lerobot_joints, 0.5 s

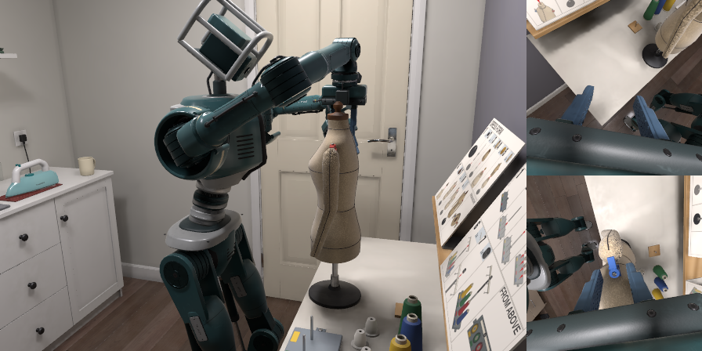R joints 119 12 -85 89 -60 97 -12, 380 27 1243, -1 6 -100, 100 5 0, 36. L joints 91 109 -81 131 -64 63 -30, 334 331 1121, 40 -49 -77, -76 -65 1, 60. Torso joints 464. Base. Camera 607 -1141 1437, -36 90 -26, 93 36 -2
{"right_j1.pos": 118.9, "right_j2.pos": 11.8, "right_j3.pos": -85.5, "right_j4.pos": 89.1, "right_j5.pos": -60.5, "right_j6.pos": 96.8, "right_j7.pos": -11.9, "right_grip.pos": 33, "left_j1.pos": 90.9, "left_j2.pos": 108.8, "left_j3.pos": -81.1, "left_j4.pos": 131.0, "left_j5.pos": -64.3, "left_j6.pos": 63.1, "left_j7.pos": -30.4, "left_grip.pos": 54, "t1.pos": 464.0, "forward.pos": 0.0, "left.pos": 0.0, "turn_left.pos": 0.0}

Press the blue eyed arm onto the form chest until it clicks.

{"right_j1.pos": 119.9, "right_j2.pos": 11.6, "right_j3.pos": -84.7, "right_j4.pos": 87.9, "right_j5.pos": -59.6, "right_j6.pos": 98.2, "right_j7.pos": -12.3, "right_grip.pos": 33, "left_j1.pos": 90.9, "left_j2.pos": 108.8, "left_j3.pos": -81.1, "left_j4.pos": 131.0, "left_j5.pos": -64.3, "left_j6.pos": 63.0, "left_j7.pos": -30.4, "left_grip.pos": 54, "t1.pos": 464.2, "forward.pos": 0.0, "left.pos": 0.1, "turn_left.pos": 0.0}
